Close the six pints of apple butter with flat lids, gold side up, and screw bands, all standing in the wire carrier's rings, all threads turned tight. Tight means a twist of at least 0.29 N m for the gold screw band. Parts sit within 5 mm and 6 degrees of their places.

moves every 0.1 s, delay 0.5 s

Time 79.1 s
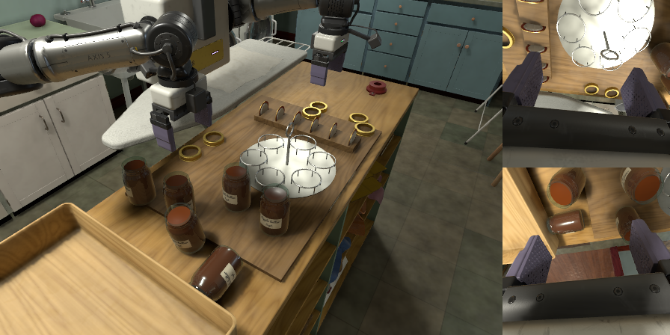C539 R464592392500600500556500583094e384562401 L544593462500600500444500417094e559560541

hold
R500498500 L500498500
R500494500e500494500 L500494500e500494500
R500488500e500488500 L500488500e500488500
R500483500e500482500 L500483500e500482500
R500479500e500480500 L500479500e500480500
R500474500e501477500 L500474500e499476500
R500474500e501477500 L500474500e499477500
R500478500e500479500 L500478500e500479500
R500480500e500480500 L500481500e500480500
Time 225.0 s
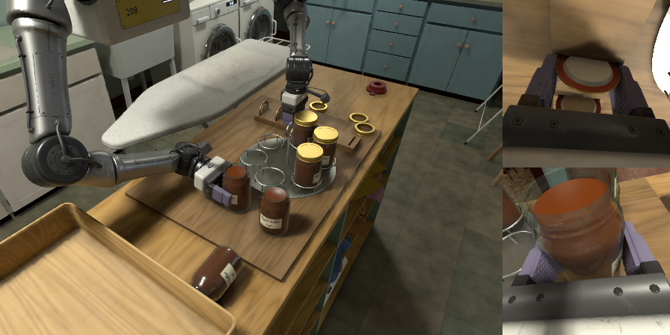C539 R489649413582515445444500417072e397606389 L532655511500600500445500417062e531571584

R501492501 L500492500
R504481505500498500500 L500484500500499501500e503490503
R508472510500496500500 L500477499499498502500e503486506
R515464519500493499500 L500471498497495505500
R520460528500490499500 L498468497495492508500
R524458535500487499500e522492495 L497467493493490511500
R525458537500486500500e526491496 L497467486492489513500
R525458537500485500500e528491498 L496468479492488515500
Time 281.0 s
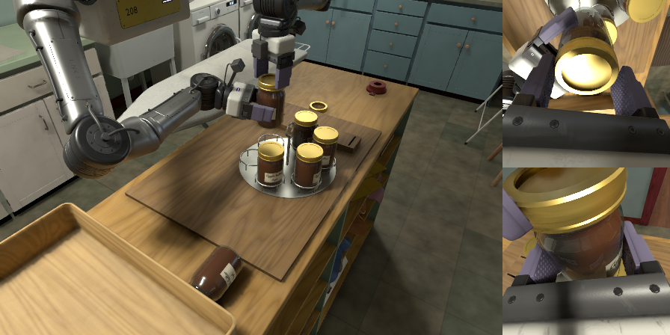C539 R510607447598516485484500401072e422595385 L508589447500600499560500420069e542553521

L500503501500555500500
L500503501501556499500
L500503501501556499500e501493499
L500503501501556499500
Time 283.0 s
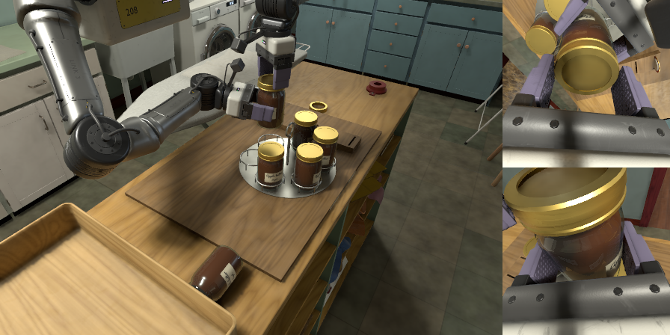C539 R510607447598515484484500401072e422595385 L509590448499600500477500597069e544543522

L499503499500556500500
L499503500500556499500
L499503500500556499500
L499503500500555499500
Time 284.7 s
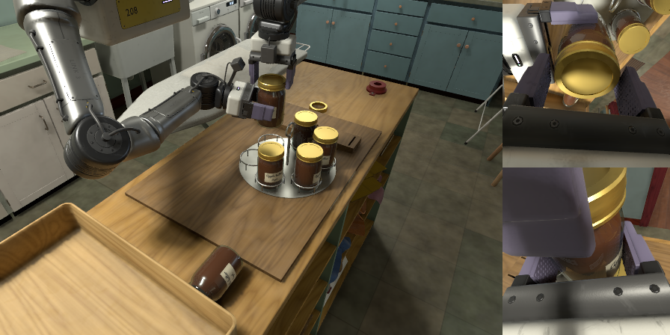C539 R511606447598515485484500401072e422595385 L508591447500600500595500469077e544540521

L501500500500445500500
L501500500500445500500
L501501501500445500500e500502501
L500500501500445500500
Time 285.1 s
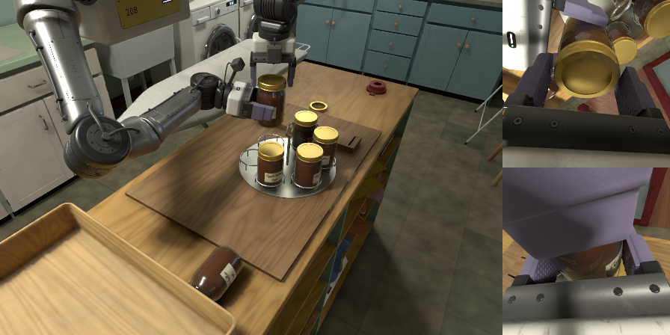C539 R511606447598515485484500401072e422595385 L508591447500600500600500508077e544540521

L500500501500445500500
L500500500500445500500
L501500501501445500500
L500500501501445500500e500501500
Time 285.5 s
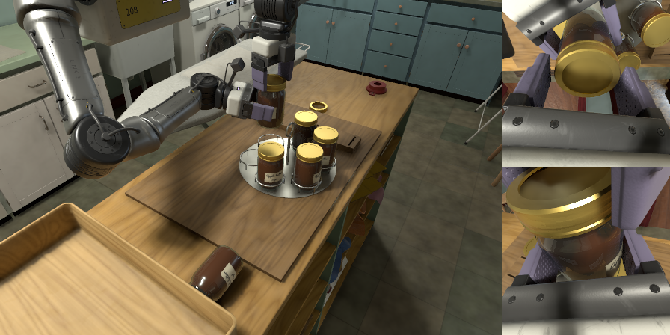C539 R510607447598515485484500401072e422595385 L509591447499600500557501582077e544542521

L500500500500445500500
L500500500500445500500
L500500500500445500500
L499501501500445500500
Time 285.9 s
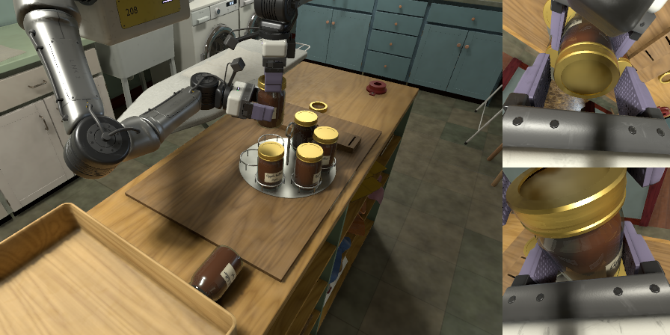C539 R510607447598515485484500401072e422595385 L509591448500600500482500598077e544544522

L499500500500445500500
L499500500500445500500e500503501
L500500499500445500500
L500500500500445500500
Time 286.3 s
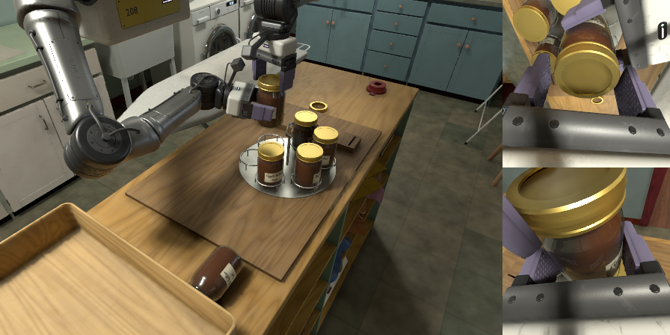C539 R510607447598515485484500401072e422595385 L509591448500600500418500557077e544546522

L499501500500445501500
L499500499500445501500
L500500499500444500500e499504499
L500500499501445500500
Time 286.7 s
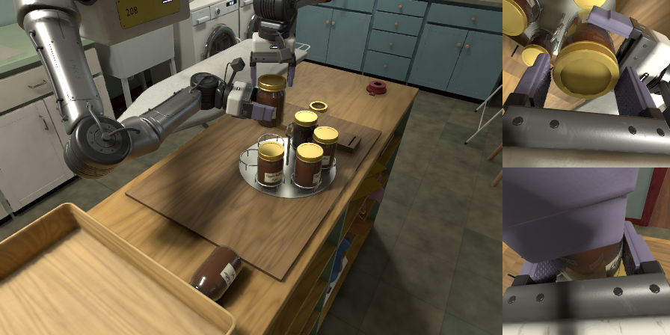C539 R510606447598515485484500401072e422595385 L508591448500600500402500482077e543548522

L500500499500445500500
L500500499500445500500
L500500499500446500500
L501500499500454500500e499504500
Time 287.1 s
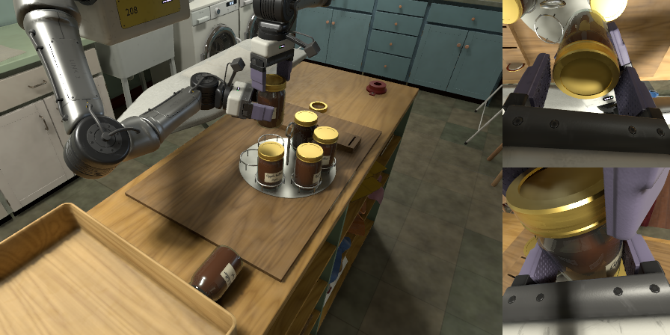C539 R510607447598515485484500401072e422595385 L508591448499600500444499417077e543551522

L501500499500464500500
L501500500500479500500
hold
L500500500500499500500
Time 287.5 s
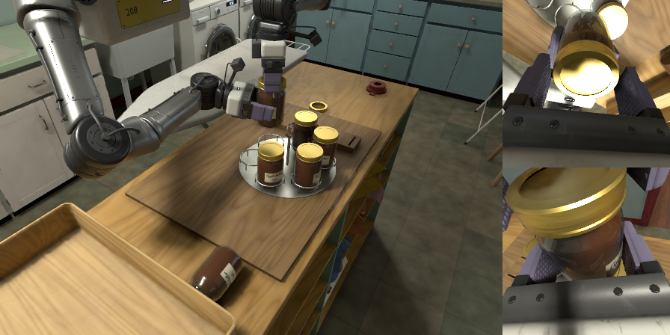C539 R510607447598515485484500401072e422595385 L508591448500600500519500402077e542554521

L500500500500500500480
hold
hold
hold
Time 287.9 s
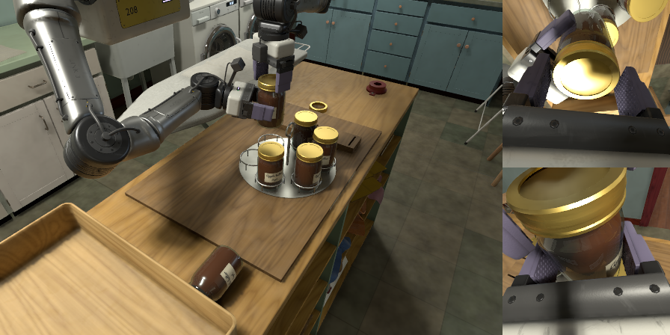C539 R510607447598515485484500401072e422595385 L508591447500600500559500419077e542555521

hold
hold
hold
hold
L500500500500517500500
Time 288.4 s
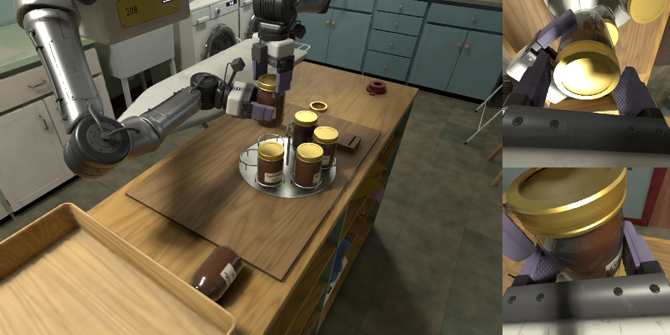C539 R510607447598515485484500401072e422595385 L508591447500600500559500419071e542555521

L500500500500535500500
L500500501500548500500
L500500501500553500500e502491500
L501500501500556500500
L501500501500557499500
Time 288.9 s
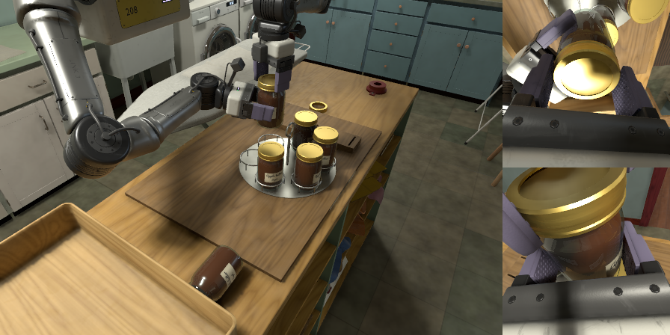C539 R510607447598515485484500401072e422595385 L508591447500600500559500419070e542555521

L501500501500557499500
L501500501501557499500
L501500500501557499500e501491498
L501500500501557499500
